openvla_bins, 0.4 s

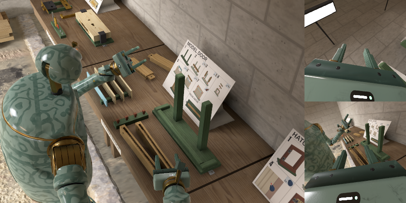R 49 191 1250, -11 -52 85, 99 -7 9, 54. L -55 -206 1660, 77 -36 -53, 48 87 11, 54. Base. Camera 1323, 0 -76 -65

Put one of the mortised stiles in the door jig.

128 128 128 128 128 128 125 186 194 145 84 82 175 125 128 128 128
